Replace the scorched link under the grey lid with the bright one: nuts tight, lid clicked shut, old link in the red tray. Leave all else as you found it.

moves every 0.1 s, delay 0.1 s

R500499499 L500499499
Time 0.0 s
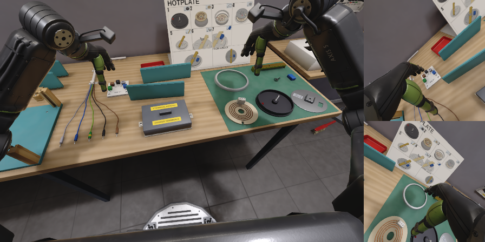C552 R557569369500600500491500600096t515488623i521606624m504606625r487607622l472604602e605564300 L434578359500600501509501400096t515512623i521394624m504394625r487393622l472396602e390569287 E495553

B500501506
B500504521
B500508539
B500510553
B499511557
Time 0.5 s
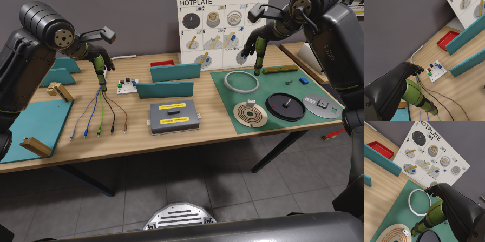C552 R557570369500600500491500600096t515488623i521606624m504606625r487607622l472604602e606564298 L433578359499600501509501400096t515512623i521394624m504394625r487393622l472396602e391569289 E495553

B499511553
B500508539
B500504521
hold
hold
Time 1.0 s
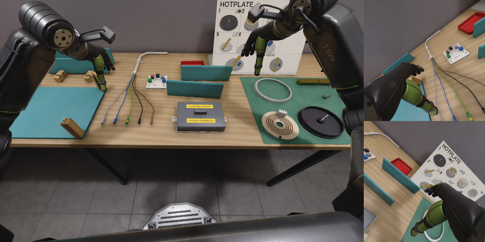C552 R558569369501600500491500600096t515488623i521606624m504606625r487607622l472604602e606564300 L434578359500600501509501400096t515512623i521394624m504394625r487393622l472396602e391569287 E495553

hold
hold
hold
hold
Lr500504501
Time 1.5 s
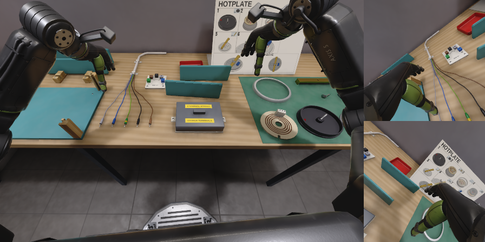C552 R557569369500600500491500600096t515488623i521606624m504606625r487607622l472604602e605564300 L434578359500600501509501400096t515512623i521394624m504394625r487393622l472396602e390569287 E495553

Li501500500m501500500r500524499l501512505
Li502500500m502500500r501558481l505543504
Lr502560455l507563481
Li502500500r502540450l505551457
Ll503524457
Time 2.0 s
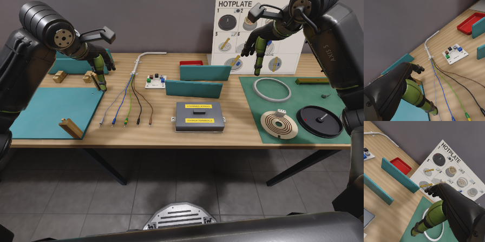C552 R557569369500600500491500600096t515488623i521606624m504606625r487607622l472604602e605564300 L434578359500600501509501400096t515512623i523395624m506394625r489456592l477451598e390569287 E495553

Lr501501488
Lr501500497l501499491
Lr501500498
Rr500497501 Lr500500498l500499497
Ri501500500m501500500r500476499l501488505 Lr500500498
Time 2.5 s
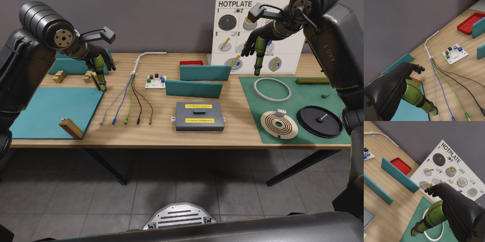C552 R557569369500600500491500600096t515488623i521606624m504606625r487607622l472604602e605564300 L434578359500600501509501400096t515512623i524395624m506394625r490460569l479461561e390569287 E495553

Ri502500500m502500500r501442481l504457504 Lr500500498
Rr502439455l507437481 Lr500500498
Ri502500500r503460449l506449456
Rl503476456
Rl501498474
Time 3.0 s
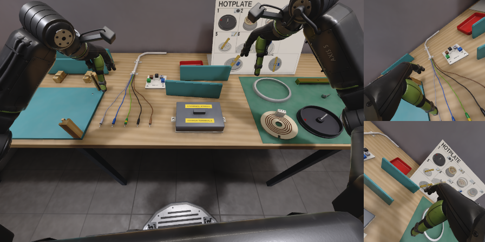C552 R557569369500600500491500600096t515488623i523605624m506606625r490540576l479538576e605564300 L434578359500600501509501400096t515512623i524395624m506394625r490460567l479461560e390569287 E495553

Rl500500494
Rt500508501i500489501m500492500r500501496l500501497 L504499498t500492501i500511501m500508500
Rt500512501i500485501m500488500 L515501495t500488501i500515501m500512500
Rt500512501i500486500m500488500 L529503492500501500500t500488501i500514500m500512500
Rt500512500i500489500m500488500 L544505489500502500500t500488500i500511500m500512500
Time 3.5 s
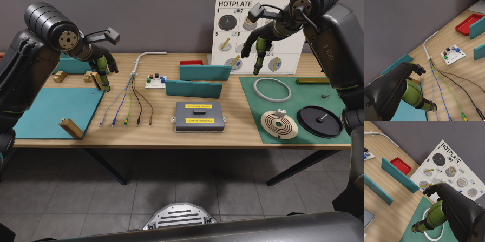C552 R557569369500600500491500600083t515497624i524593626m506597625r490540566l478539560e605564300 L438579358500600501509501400083t515503624i524407626m506403625r490460567l479461560e391569288 E495553

Rt500513500i500488500m500488500 L554506486500502500500t500487500i500512500m500512500
Rt500513500i500487500m500488500 L562507484500502500500t500487500i500513500m500512500e533502523
Rt500512500i500488500m500488500 L564506483500502500500t500488500i500512500m500512500e532492523
Rt500511500i500488500m501488500 L565506483500502500500t500489500i500505500m501512500e532483523
Rt500510500i500488500m501488500 L564507483t500490500i500505500m501510500e534478522
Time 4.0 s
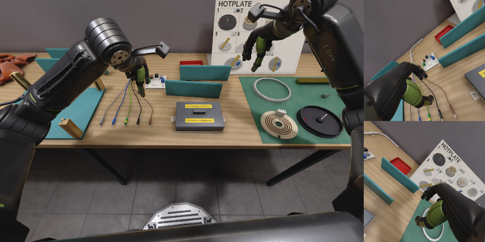C552 R557569369500600500491500600048t515515624i524575625m506579625r490540566l478539560e605564300 L469582350500600501505501400048t515485624i524425625m506421625r490460567l479461560e405570298 E495553

Rt500509500i500488500m500488500 L565507483500502499500t500498500i500504500m500505500e538476521
Rt500509500i500487500m500488500 L564507483t500498500m500503500e543475519
Rt500510500i500494500m500487500 L560507484499502500500t500495499i500503499m500504499r500499499e544469516
Rt500511500i500495500m500494500 L553506486t500499500i500501500m500501500e540475511
Rt500510500m500494500 L542504488500501499500t500492499i499504500m500504499l500500499e536488506
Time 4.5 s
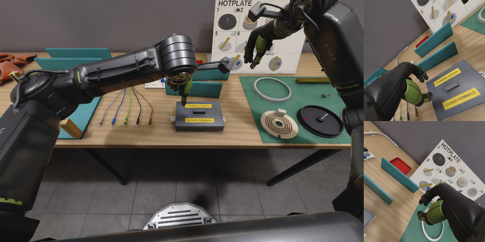C552 R557569369500600500491500600016t515529625i524559626m507560626r490540566l478539560e604563300 L503586342499600500502500400032t515477624i524430625m507430625r490460566l479461560e426555309 E495553

Rt501507498i499494498m499496498l501500499e500500499 L528501492501501499500t500501500i500499500m500499500l501500500e525497504
Rt500499500i500499500m500498500 L512502496
Rt501510497i499495498m500495498r500500499 L502501498
R499496499t502522491i498491496m500490495r500500497l500500497
Rt500499500i500501500m500501500r500500499l500500499
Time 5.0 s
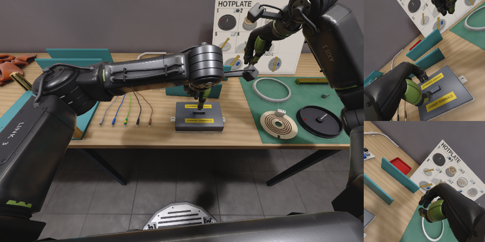C552 R557569369500600500491500600000t516540623i523554624m506555624r490540565l479539559e604564300 L513588340500600500501500400033t515477624i524429625m507430625r490459566l479461560e437553311 E495553

Rt499494503m500504502r500500501l500500501
Rt499493503
R499498498 L499498498
hold
R499497498
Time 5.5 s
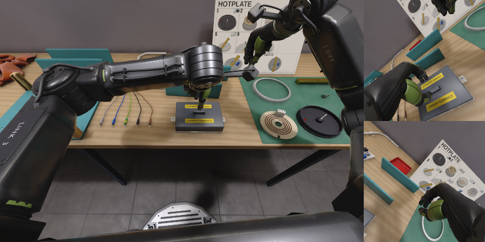C552 R557570368500600500491500600004t515537624i524556625m506556625r490540566l479539560e604564300 L513588340500600500501500400033t515477624i524429625m507430625r490459566l479461560e437553311 E495553

hold
hold
L500508496500501500500
L501518493
L501522493500501500500
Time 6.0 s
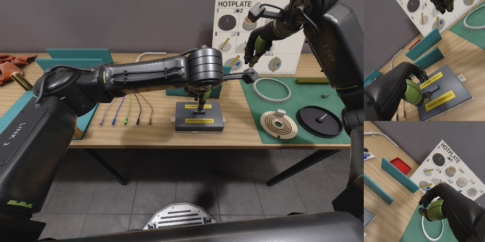C552 R557569368500600500491500600004t515537624i524556625m506556625r490540566l479539560e604564300 L513591339500600500500500400033t515477624i524429625m507430625r490459566l479461560e437554311 E495553

R499499499 L500519496
L499511498
hold
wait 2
Lt500496500i500503500m500504500
hold
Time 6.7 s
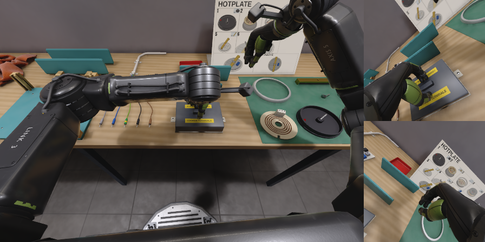C552 R557569368500600500491500600004t515537624i524556625m506556625r490540566l479539560e604564300 L514598338500600500499500400033t515477624i524429625m507430625r490459566l479461560e436559310 E495553

Li500503500m500504500
Lt500497500i500503500m500504500
Lt500497500i500503500m500504500
Li500503500m500504500
Lt500497500i500503500m500504500
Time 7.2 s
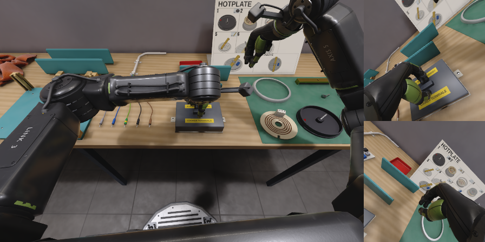C552 R557569368500600500491500600004t515537624i524556625m506556625r490540566l479539560e604564300 L514598338500600500499500400023t515472624i524434625m507436625r490459566l479461560e437559310 E495553

Lt500497500i500503500m500504500
Lt500497500i500503500m500504500
Lt500497500i500504500m499500500
Lt500497500m500499500
Lt500497501i500504501
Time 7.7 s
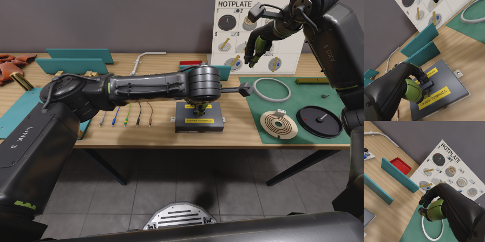C552 R557569368500600500491500600004t515537624i524556625m506556625r490540566l479539560e604564300 L514597338500600500499500400014t515468624i524438625m506440625r490459566l479461560e437559310 E495553

Lt500501500i500499500m500501500
Lt501483494i498508497m499510496r500500499l500500499
Lt504465482i497517492m499518491r500500497l500500497
Lt507456472i496524488m499524486
Lr500500497
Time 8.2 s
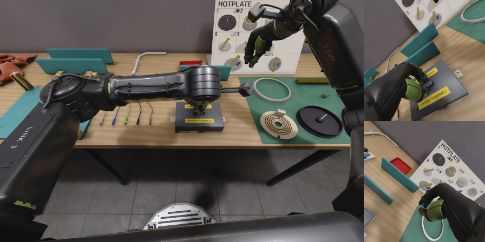C552 R557569368500600500491500600004t515537624i524556625m506556625r490540566l479539560e604564300 L514598338500600500499500400009t515464623i523441625m506441625r490460565l479461559e437559310 E495553

Lt507457473i496524489m498524487r500500497l500500498
Ll501500498
L499498500m499524486r500500497l501499498
Lr500500497l500499498
L499498499
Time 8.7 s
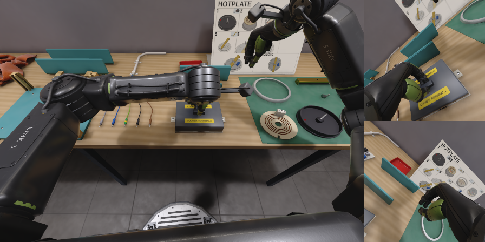C552 R557569368500600500491500600004t515537624i524556625m506556625r490540566l479539560e604564300 L514598338500600500499500400007t515464623i522441625m506441625r491460561l479460555e436559310 E495553

Lr499499497l500500498
hold
L499497499l500499498
L499495499
L499494499r500499499
L499492499
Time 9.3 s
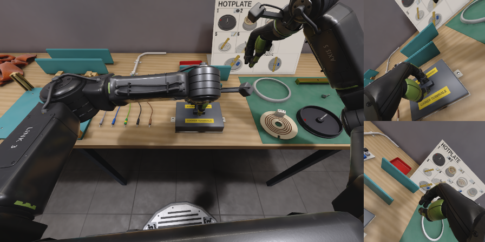C552 R557569368500600500491500600004t515537624i524556625m506556625r490540566l479539560e604564300 L514597337500600500499500400007t515464623i522441625m507441625r490459557l478459552e436559310 E495553

L499490499
L499488499r500498499
L500492498
L500492499
L499491499
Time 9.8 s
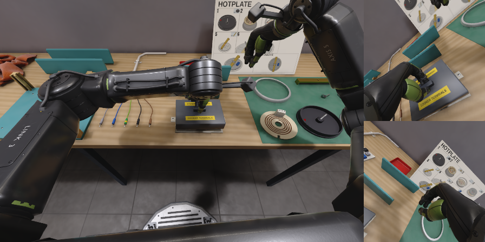C552 R557569368500600500491500600004t515537624i524556625m506556625r490540566l479539560e604564300 L514593338500600500499500400007t516464623i522441625m507442625r490457556l478459551e437557311 E495553

L499491499
L499492499
hold
hold
hold
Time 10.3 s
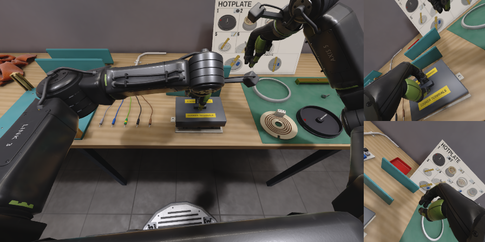C552 R557569368500600500491500600004t515537624i524556625m506556625r490540566l479539560e604564300 L514590338500600500499500400007t516464623i522441625m507442625r490457556l478459551e437555311 E495553

L499488499t504462479i498520491m498520489e499483501
L497476499t503469484i498516493m498517491e496471500
L484468498500499500500t502472487i498514494m498515492e487467498
L470469497500498500500t502475489i497511496m500514493e474470495
L454476496500497499500t502478491m502512494e460480491
